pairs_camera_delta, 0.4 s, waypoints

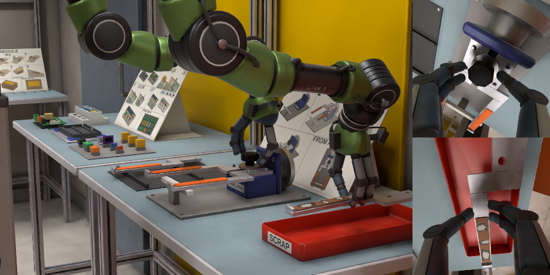R 285 117 1315, 5 99 16, 45 12 -88, 20, tips 0 -19 144, 12 18 146, -12 18 146. L 106 39 1600, -19 91 36, 71 38 -59, 51, tips 0 34 146, 12 -33 146, -12 -34 147. Base. Camera 439, -1 -98 -18

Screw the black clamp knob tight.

R: position x=+0 y=-1 z=+0 grip=-15 thumb thumb_x=+0 thumb_y=+12 thumb_z=-4 index index_x=+0 index_y=-13 index_z=-5 middle middle_x=+0 middle_y=-12 middle_z=-5 | L: position x=-1 y=+2 z=+1 rotation rx=-0.8 ry=-18.1 rz=-4.8 grip=-27 thumb thumb_x=+0 thumb_y=-10 thumb_z=-1 index index_x=+0 index_y=+8 index_z=+1 middle middle_x=+0 middle_y=+9 middle_z=+0 | base forward=+0 left=+0 turn_left=+0.0
